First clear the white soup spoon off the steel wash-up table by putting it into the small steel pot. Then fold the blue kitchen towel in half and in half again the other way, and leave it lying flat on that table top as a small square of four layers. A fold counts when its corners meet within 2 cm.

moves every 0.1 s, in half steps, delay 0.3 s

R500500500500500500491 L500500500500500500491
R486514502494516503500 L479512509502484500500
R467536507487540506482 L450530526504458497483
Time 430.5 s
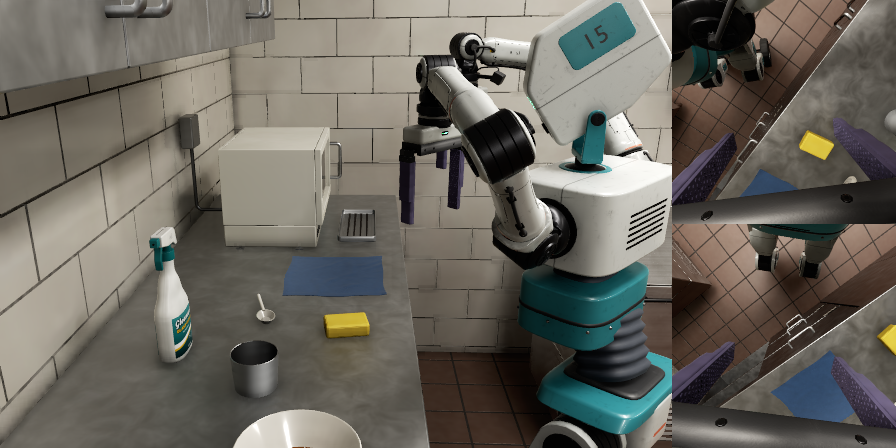C519 R576584607500600500426500433128e649531621 L548591531500600500426500433128e559543459

R454550514483554507500 L429540538503440495500e474492526
R450552514481558507491 L424544541504436497491e458502529
R451552512481558509500 L423544539506436499500e462500528
R451550512483558509491 L425542538506436499491e462500530
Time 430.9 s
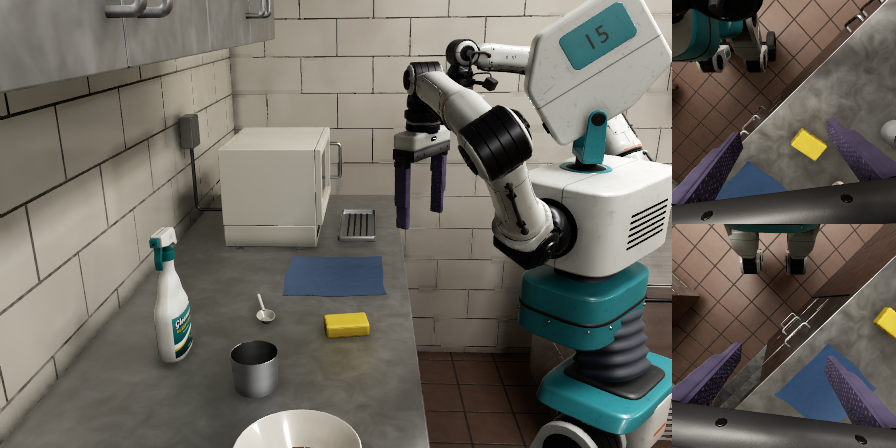C519 R570590608495600493412493454110e647533623 L539597535502600502446503416111e556542462

R452550514483558509500 L425542538506436497500e461502533
R450552516481558509491 L424544541506436497491e468496538
R450550514481558509500 L421544539506436499500e466502538
R450548516483558509492 L423542539506436499492e462508539
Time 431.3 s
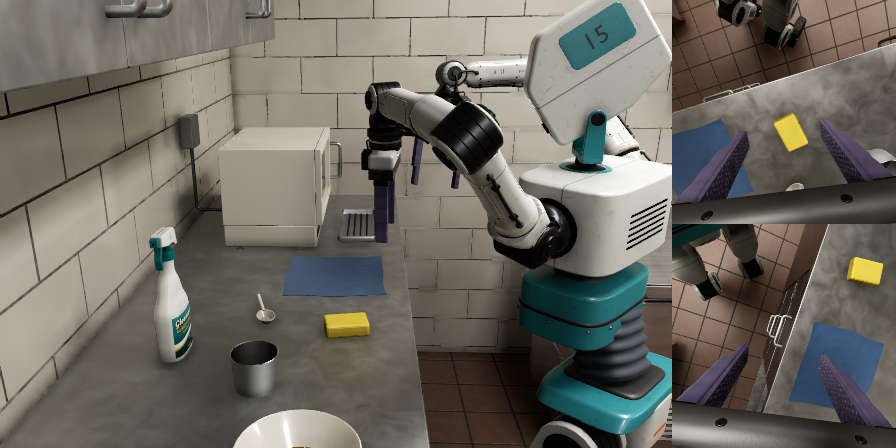C519 R559601611484597484401484498092e645536627 L523606544502600506492506401094e548542469

R450550516483560509500 L423542539506436499500e464506542
R450550516481560509491e492514511 L421542539506438499491e463510545
R450550518482558511500 L424542541506438499500e463510548
R451550520484558511491e485516506 L424542541506436499492e461516547
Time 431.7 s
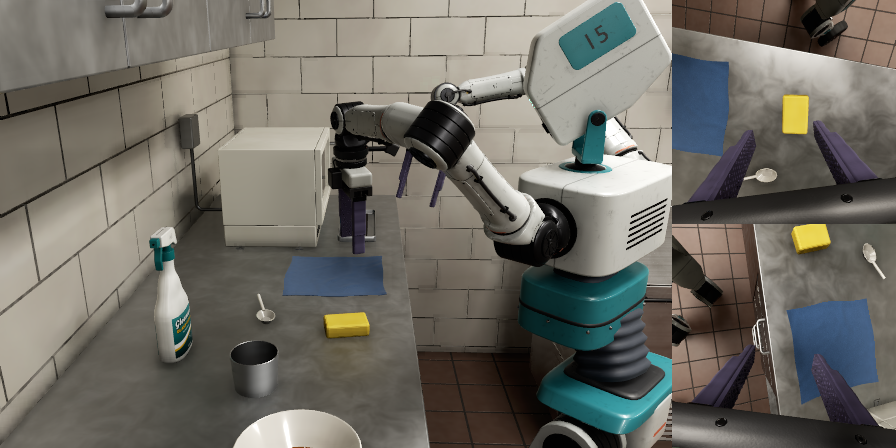C519 R548613614470593481412481543075e643538629 L506616552500600510539509409077e540543479

R450548518483558509500e478516502 L421542539506436499500e463520548
R450548518481558509491 L421544539506436499491e461526549
R451550520481558509500 L422542541506436497500e464528552
R453550522483560509491e463512472 L424542541506436499492e464532554
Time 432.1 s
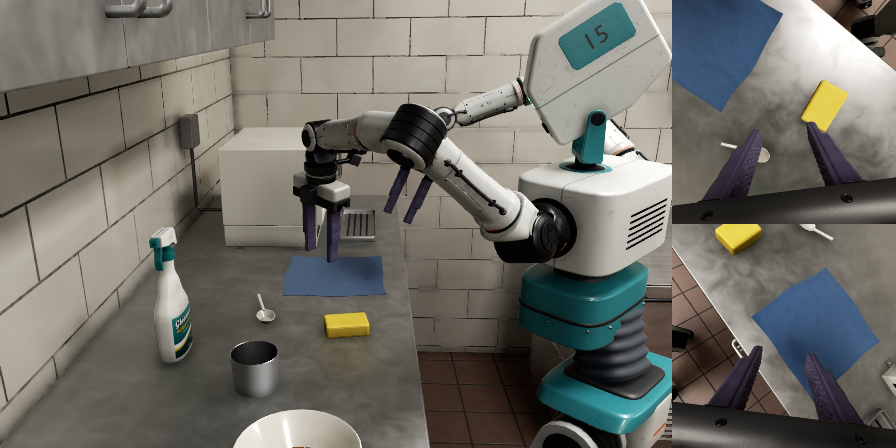C519 R537624618456588485441484579057e639542630 L489625560497599512577510437060e531546490

R453550522483560509500e459518474 L423542539506436499500e469534558
R453550522481558509500e457524474 L421542539506436499491e469540560
R464536516487542508500e466518479 L422542541506436499500e470546564
R485516506494520503500 L423542539506436499500e475548573
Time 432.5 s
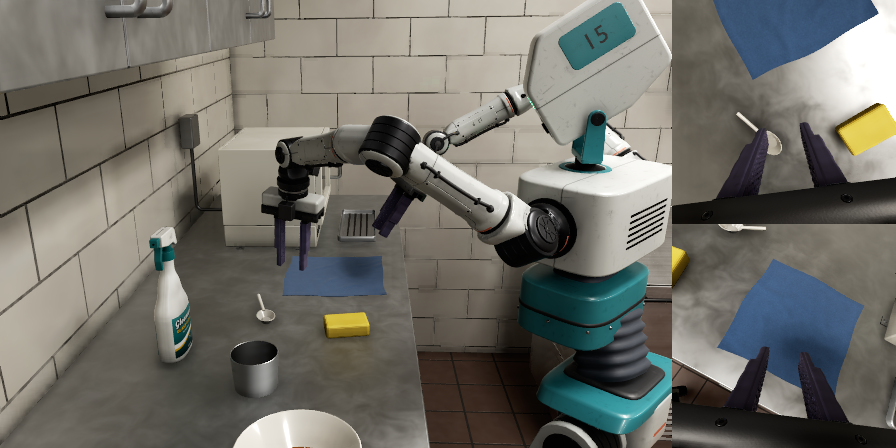C519 R527635623446584495482494598039e631545625 L472635568493599513598509481043e523553503

L444530529506454499500e487534557
L476512516504480501500
L495500505
hold
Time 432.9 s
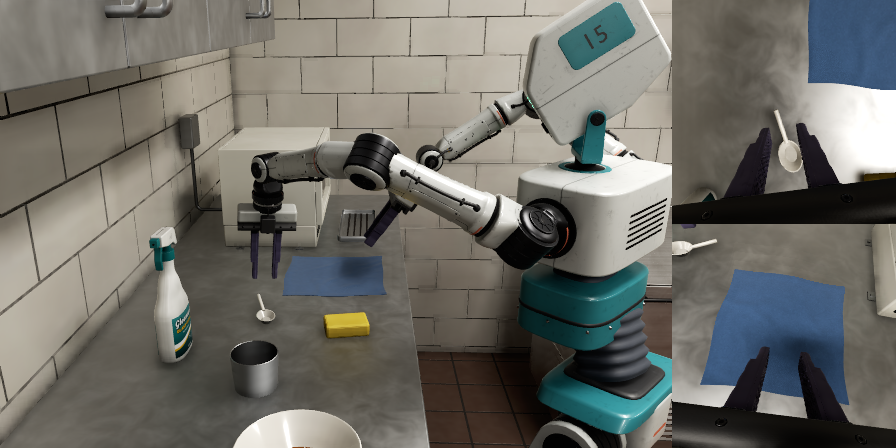C519 R522640625443582501502500600039e626548623 L457644576490599512597507524034e518563517

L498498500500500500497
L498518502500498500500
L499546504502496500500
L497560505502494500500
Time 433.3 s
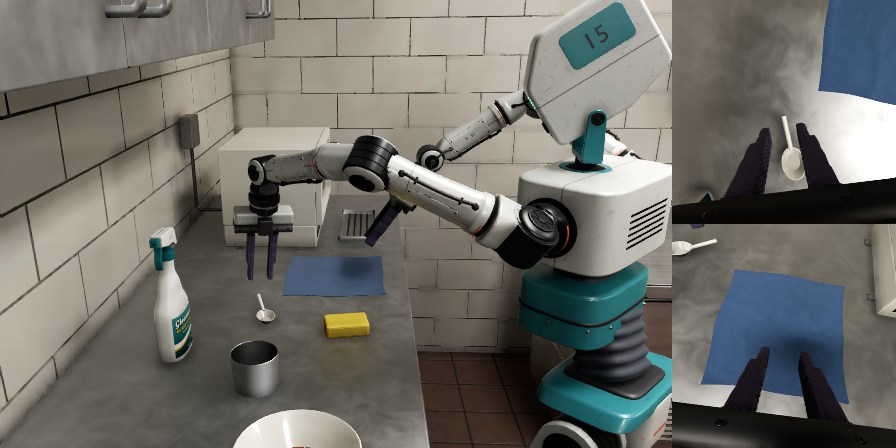C519 R522640625443582501502500600039e626547622 L456644576489599513596508526034e518563518

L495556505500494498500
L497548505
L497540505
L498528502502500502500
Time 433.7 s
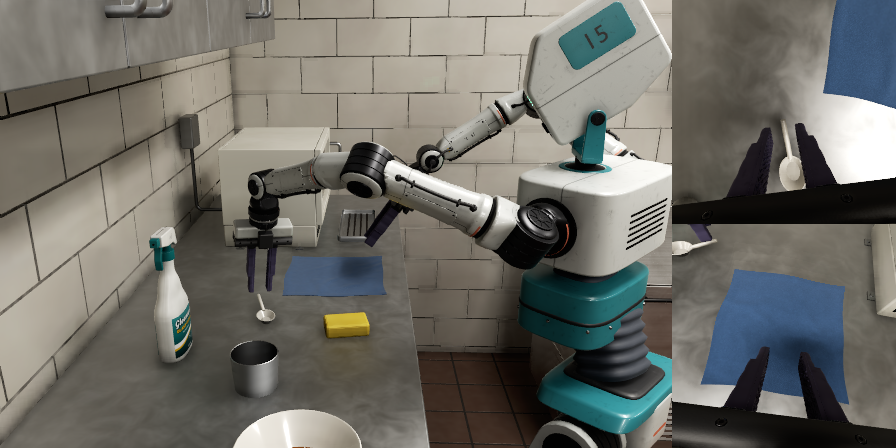C519 R522640625443582501502500600039e626547622 L456655577489599512595507530031e516568520

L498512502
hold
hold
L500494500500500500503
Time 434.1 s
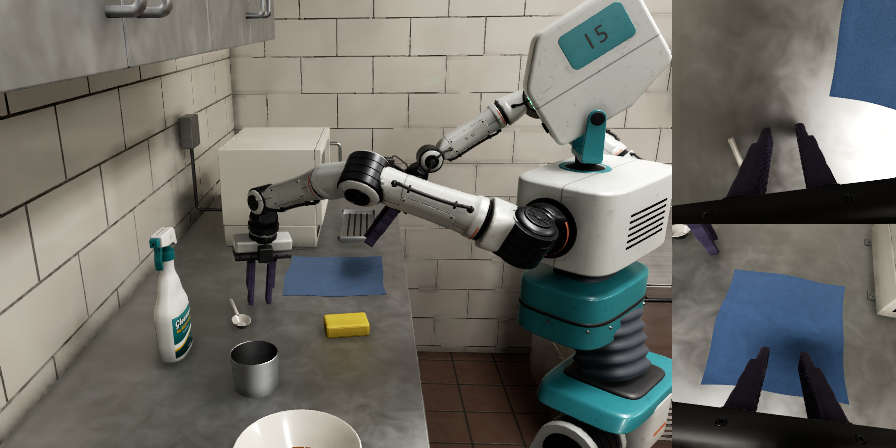C519 R522640625443582501502500600039e626547622 L455661578488598513595507530031e516570521

L500468498
L493442493500498502500
L466434479507490507500
L440442465512484512500
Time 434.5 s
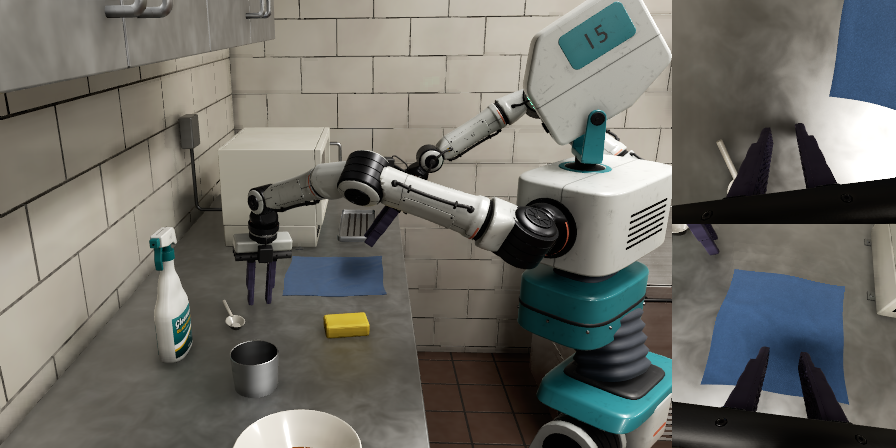C519 R522640625443582501502500600039e626547622 L455658578488598513595507530031e516569521

L429458459515482516500
L431470462513484516500
L458484476508490511500
hold
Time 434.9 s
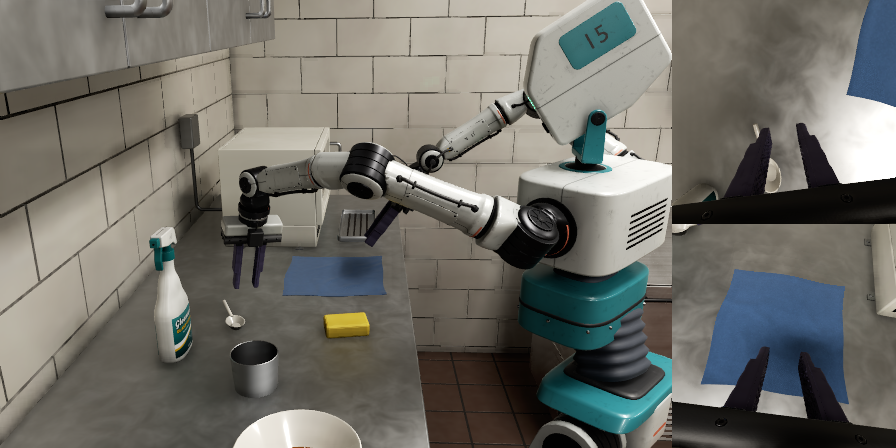C519 R522640625443582501502500600039e626547623 L444646571479596519591512540034e517565514

hold
L500500500
L498504500500500500497
L494528503
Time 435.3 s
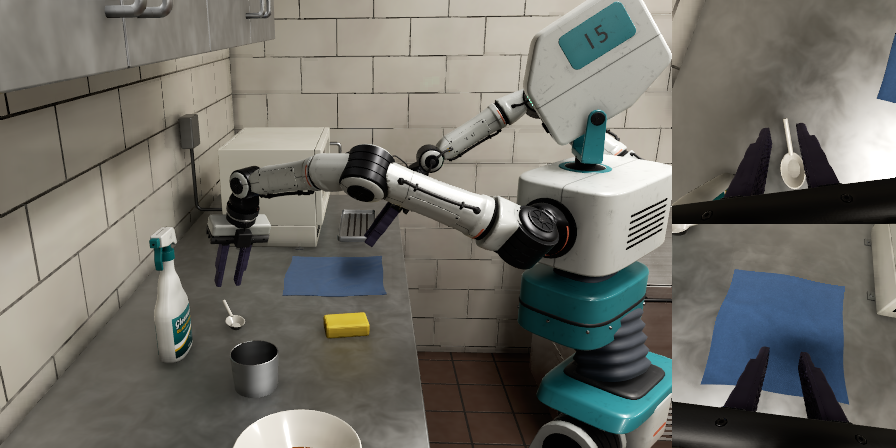C519 R522640625443582501502500600039e626547623 L439644568473594522588515545034e517565511

L491554508500502500500
L491560508
L491552508
L493544507
L495538505
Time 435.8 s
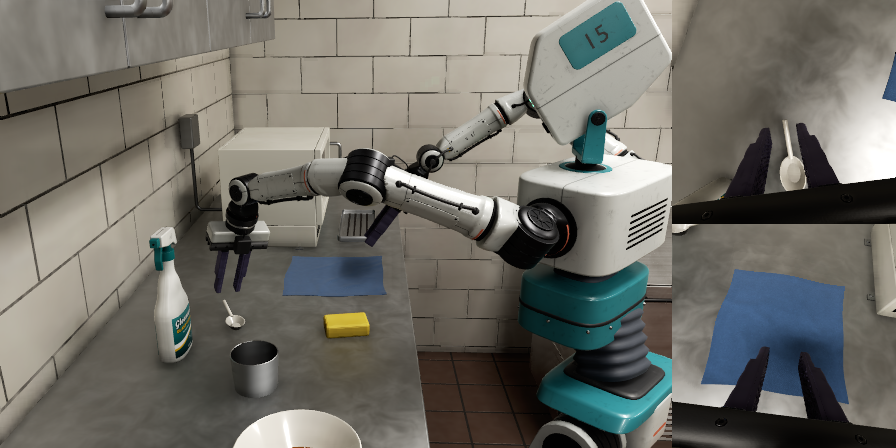C519 R522640625443582501502500600039e626547622 L437651569474594521589515544031e515570513

L496522503
hold
hold
hold
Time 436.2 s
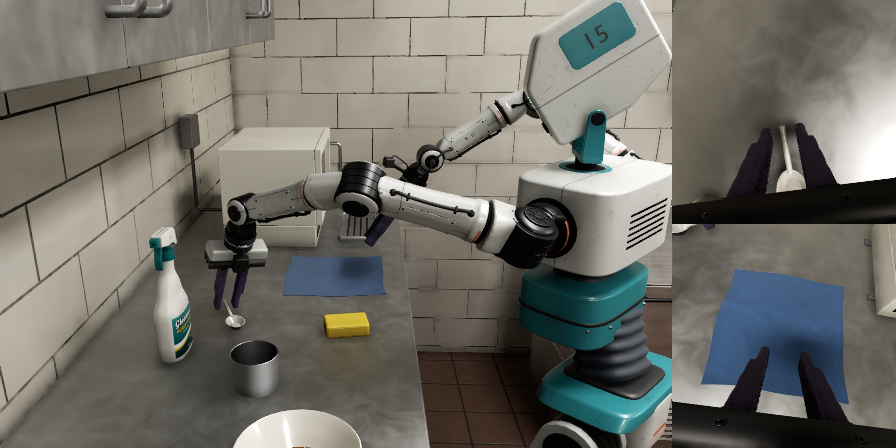C519 R522640625443582501502500600039e626547622 L436661570474594522589515544031e514575516

hold
L500500500500500500469
hold
hold
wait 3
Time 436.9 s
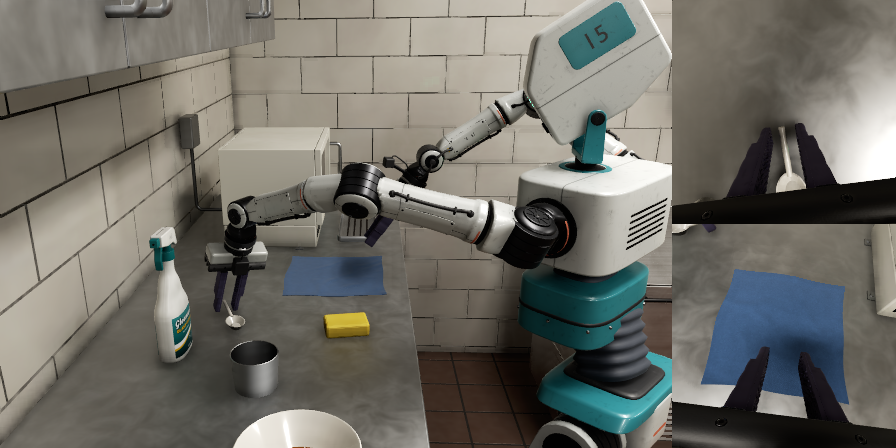C519 R522640625443582501502500600039e626547622 L436661571474594522589515544031e514575516

hold
hold
L502484498
L503454495
L510430488500500502500
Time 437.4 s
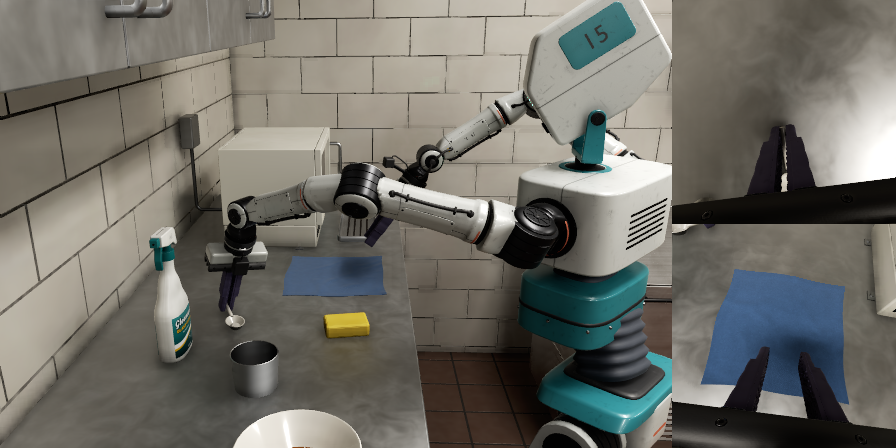C519 R522640625443582501502500600039e626547623 L436661571474594522589515544006e514575516

L515422477505500503500
L517428455515500506500e521458403
L521440430524500510500e529478352
L526456425528500512500e534508336
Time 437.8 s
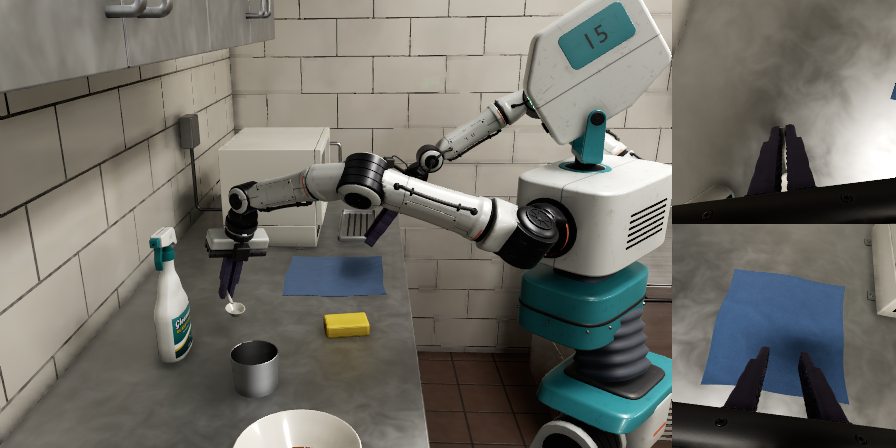C519 R522640625443582501502500600039e626547623 L438647568472593523588516544006e516566509

L525470441524500510500e530540361
L519480452520500509500e526568386
L513482453517498507500e524600401
L515484455517500507500e525642415
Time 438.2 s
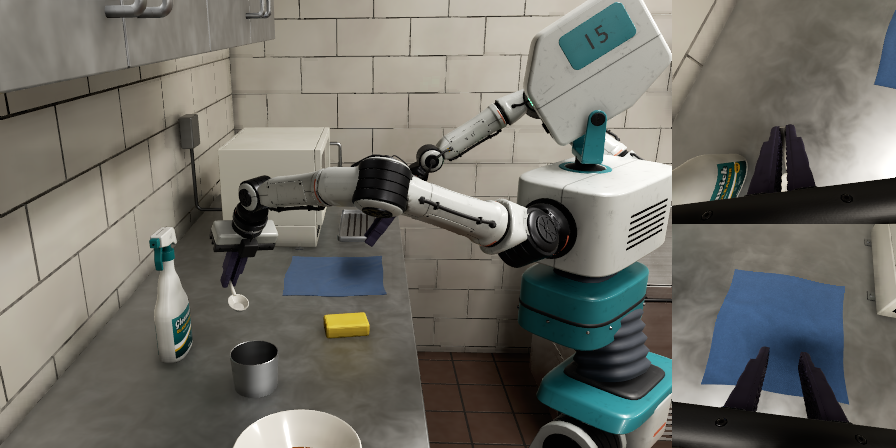C519 R522639625443582501502500600039e626547623 L443637554464584540587515547006e523568478

Re502498500 L512484464515500508500e516672451
L512486472513500506500e514662488
L508490464511498504500e518622501
R500500500 L508488462511498506500
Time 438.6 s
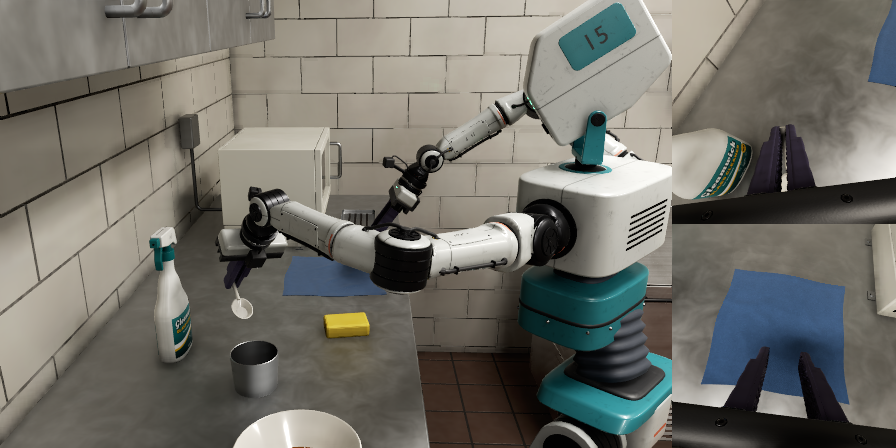C519 R522640625443582501502500600039e626548623 L446633545459575552586514549006e527598460

L508488462511498506500
L511486458513500506500
L520474436522500511500
L528464410533498515500
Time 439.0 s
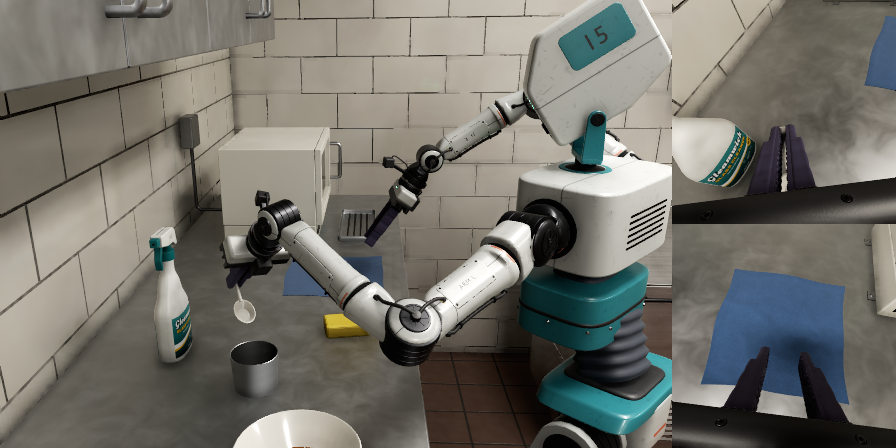C519 R522640625443582501502500600039e626548623 L448630538455568558585513551006e532620460

L532460396537498518500
L532460398537500518500
L530462408533500517500
L526468423529500514500
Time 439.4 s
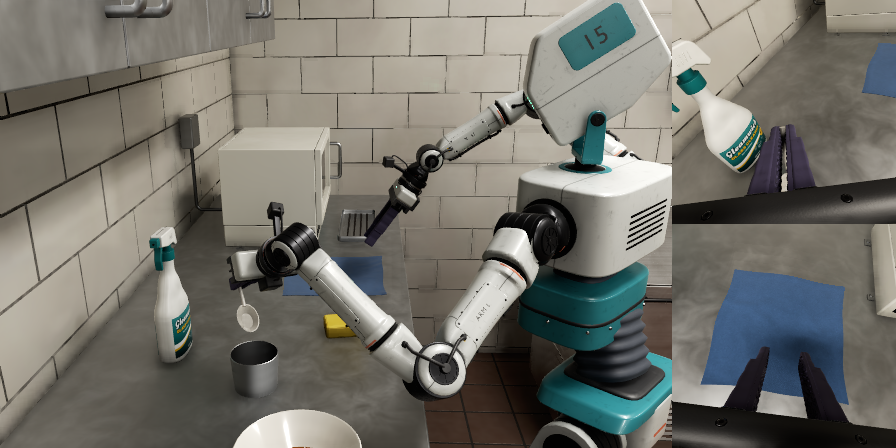C519 R522639625443582501502500600039e626548623 L454623520448548571583510554006e545640462

L515480455515500508500
hold
L498498500500500500500
hold
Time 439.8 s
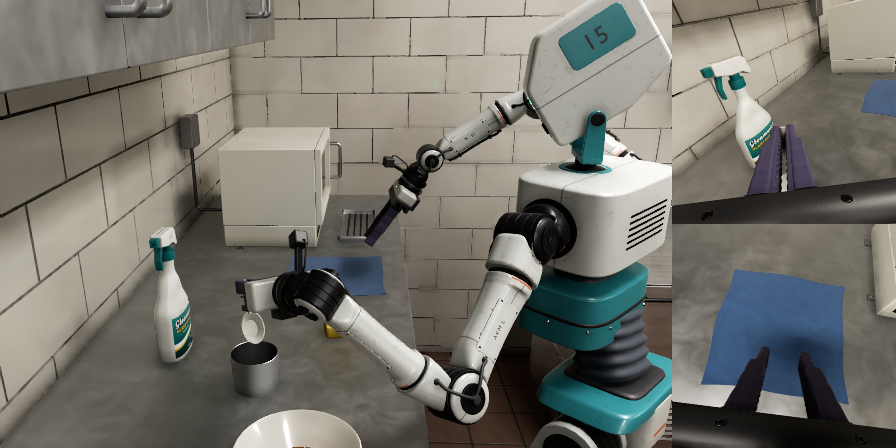C519 R522639625443582501502500600039e626548623 L459616504444527578582508557006e552648464

L500500500
hold
L500518502
L500546500
L500566500
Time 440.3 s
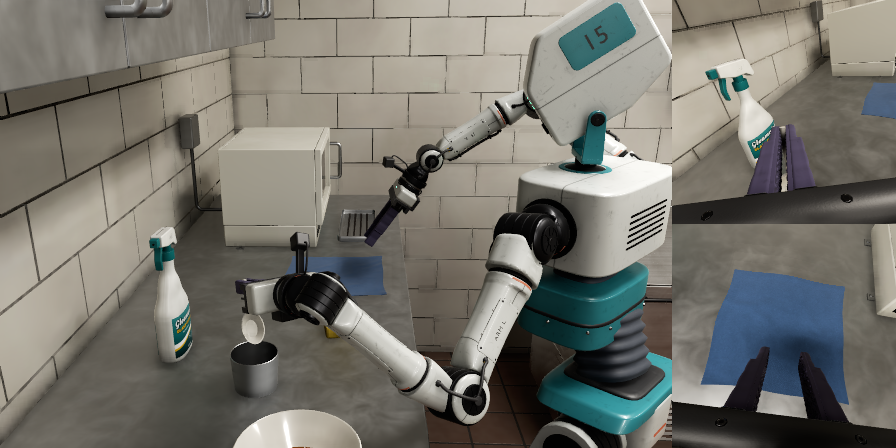C519 R522640625443582501502500600039e626548623 L459616504444527578582508557006e552648464

L500570500
L500562500
L500548500500500500507
L500536500
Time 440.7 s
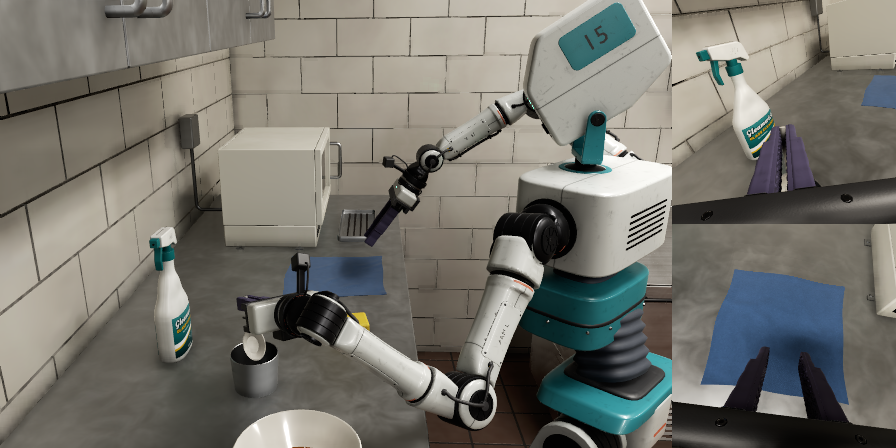C519 R522640625443582501502500600039e626548623 L459629505444527578582508557006e557653467

L500530500500500500524
L500522500
hold
hold
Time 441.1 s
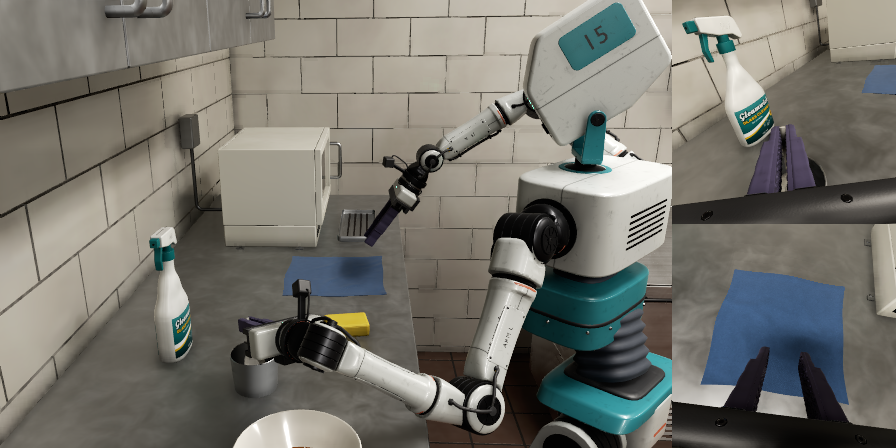C519 R522639625443582501502500600039e626548623 L459638505444527578582508557025e560656469

hold
hold
R504514499 L510466488e493492493
R506526499e495508507 L519434481500498498500e489482484
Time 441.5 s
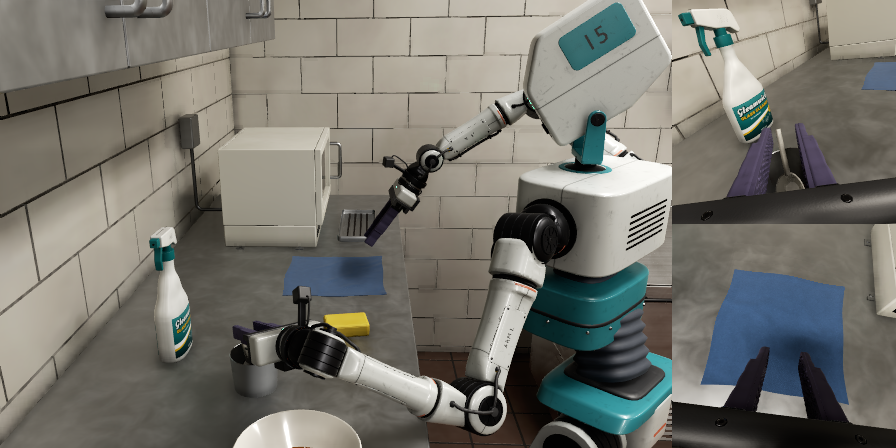C519 R522640625443582501502500600039e626548623 L459639505444527578582508557030e561657469

R506520499e497508509 L522428513496492490500e491482481
L519440558493484483503
L513462595491478479500
L511482616490476477505
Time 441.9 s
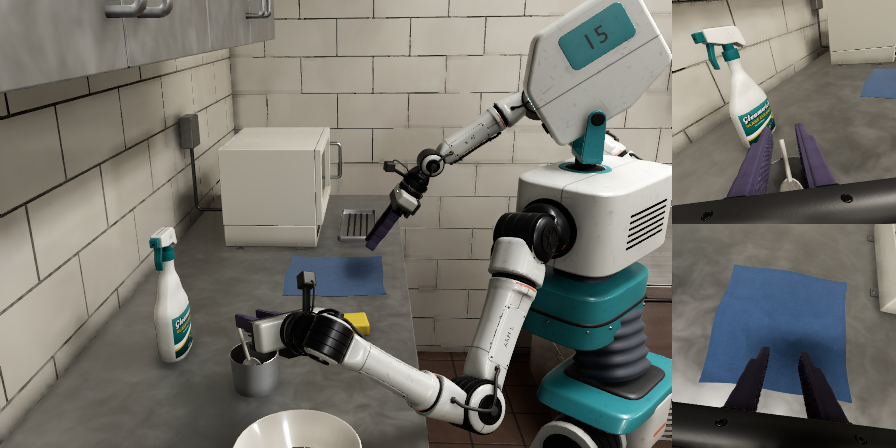C519 R523643625443582501502500600039e626549624 L462628504442530576581506559030e559654467

L508490622490476475500
L508492622490476475500
L509496618490476475500e409422502
L508500612492478477504e406404507
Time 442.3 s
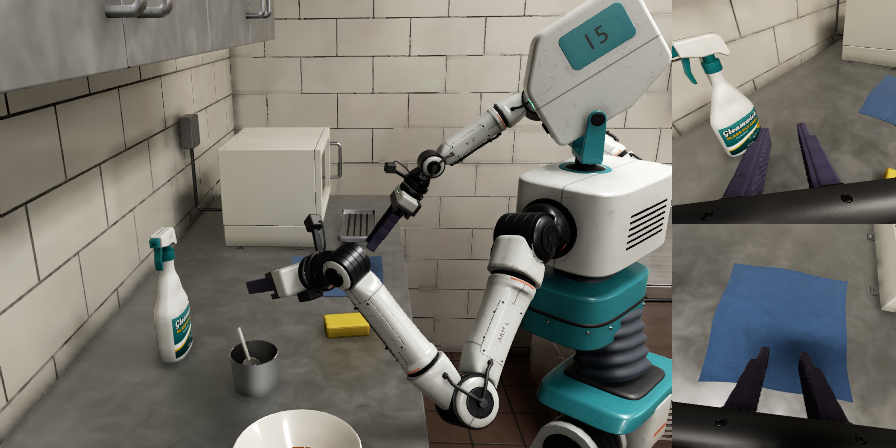C519 R523643625443582501502500600039e626549624 L465622527437546562570499572035e552648464

L505502584493484483500e424406506
L504504552496490488500
L501504534498492490500
L501504534499494492500e473432498
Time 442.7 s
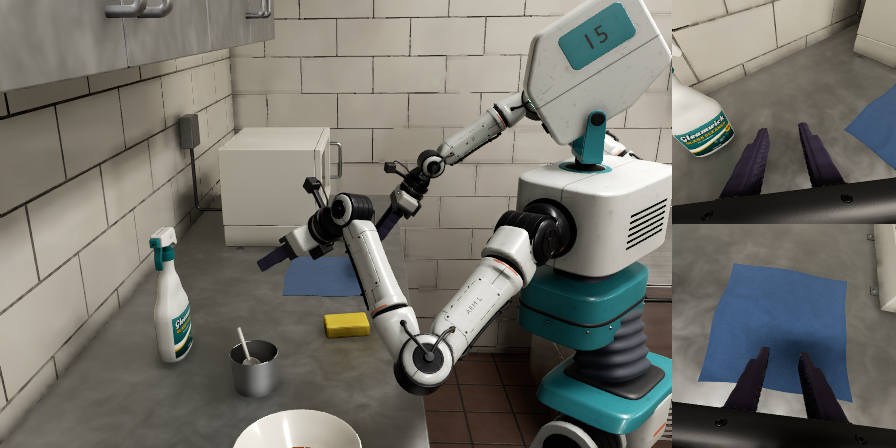C519 R523643625443582501502500600039e626549624 L466622550436560548556494582039e534628464

L504504536499494492500
R500502500 L503504532499494492500e477436506
L500504526499494492500e475478530
L500506536497492492500e467524560
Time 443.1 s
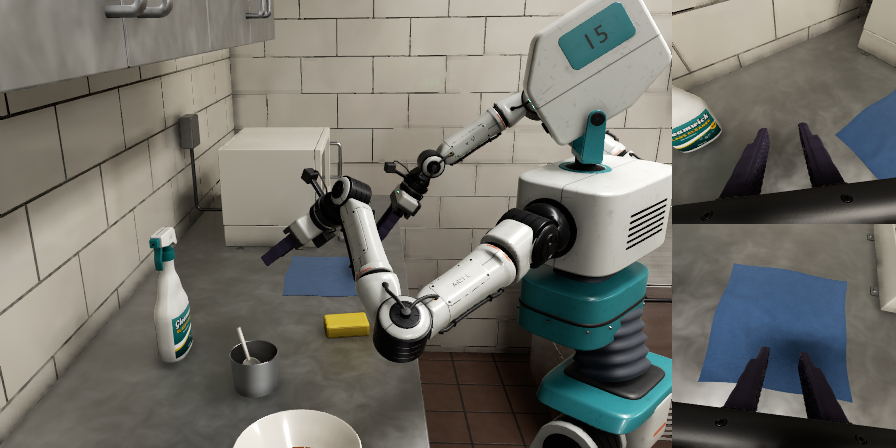C519 R523643625443582501502500600039e626548624 L467623558437565543551493586039e527613464

L503512554494490489500
L505512568494488487500
L508514574494486487500
L510522589493482483500e473506634
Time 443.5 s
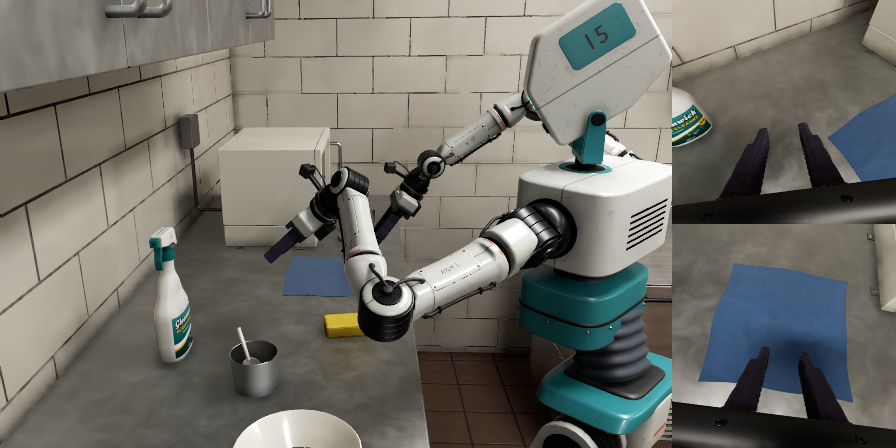C519 R523643625443582501502500600039e626549624 L467625567439570537544492589039e520615478

L514530609491478479500e478478637
L513536619490476477500e485452636
L513540617490476477500e498442628
L512540610491478479500e514450627
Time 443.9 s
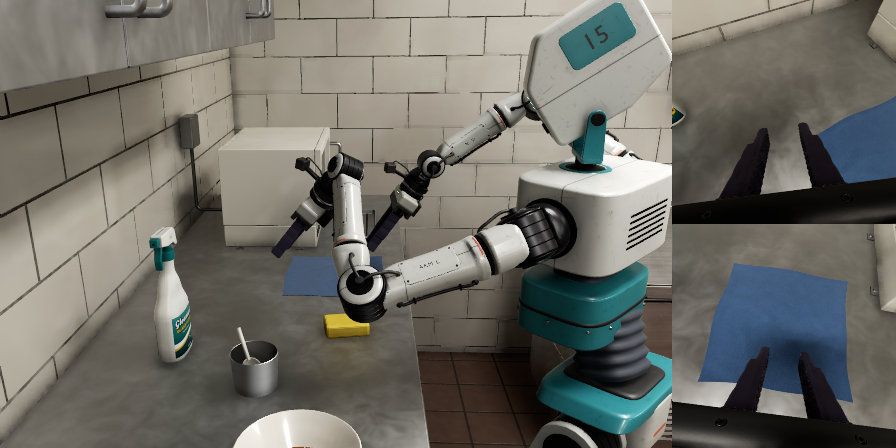C519 R523643625443582501502500600039e626549624 L470630586445580524531492595039e513616507

L511538604493480479500
L511536591495482481500
L509528571496486486500
L505522558498490490500
